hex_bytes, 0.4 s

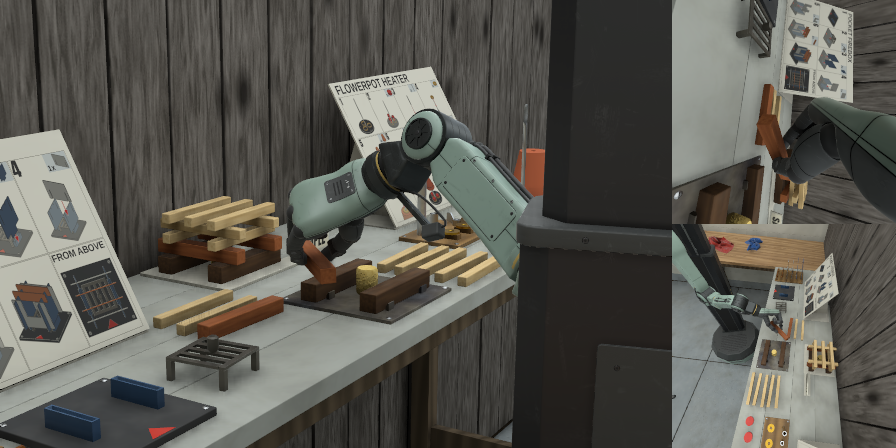R -30 394 1476, -18 71 69, -97 0 -25, 6, tips 19 38 148, 21 72 150, 8 54 76, -13 51 67. Base. Camera 488, 0 23 97, 100 0 0

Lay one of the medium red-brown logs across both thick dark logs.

73669C87756080D554FFF800800800800800800800800800800800800800800800
